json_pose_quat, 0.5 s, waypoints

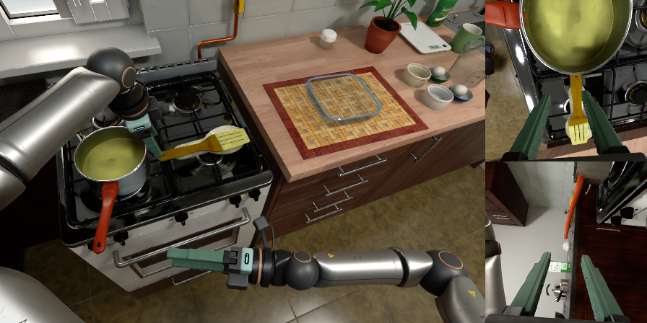R 266 278 136, -5 100 -3, 1 -3 -100, 46. L 499 388 162, 19 -6 -98, 87 47 14, 46. Camera 131 184 673, 57 0 -82, 13 -99 9
{"right": {"position": [0.266, 0.278, 0.136], "rotation": [0.695, -0.719, -0.022, 0.016], "gripper": 0.046}, "left": {"position": [0.499, 0.388, 0.162], "rotation": [0.096, 0.513, 0.853, 0.023], "gripper": 0.046}}

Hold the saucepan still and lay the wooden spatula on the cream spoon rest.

{"right": {"rotation": [0.694, -0.719, -0.022, 0.016]}, "left": {"position": [0.473, 0.366, 0.217], "rotation": [0.097, 0.513, 0.852, 0.023]}}
